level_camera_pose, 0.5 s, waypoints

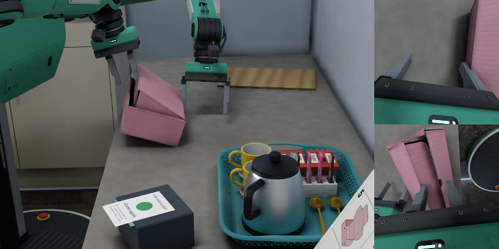R -168 506 1444, 23 97 -1, -97 23 2, 38. L 28 613 1484, -7 91 -42, -100 -6 3, 98. Base. Camera 1460, -1 41 91, 100 3 0
R458626611523597499403523502038 L507653621493591458400494503098 B500500500

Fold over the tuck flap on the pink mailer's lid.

R460631612528596500404528500045 L503653620492591458400493504110
